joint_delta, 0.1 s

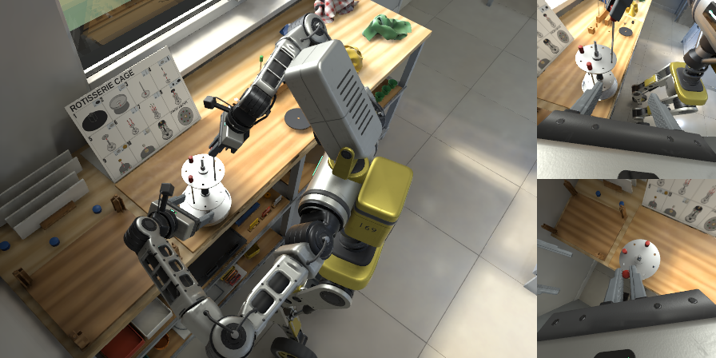R joints 131 9 -94 103 -78 73 -109, 383 80 358, 45 21 -87, 42 -91 0, 12. L joints 129 81 -119 108 151 -79 107, 352 237 312, -10 -81 -57, -99 13 0, 80. Torso joints 407. Base. Camera -8 722 1276, 19 -55 -81, -91 -42 7

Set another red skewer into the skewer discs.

R473495469540452465544488 B500500500
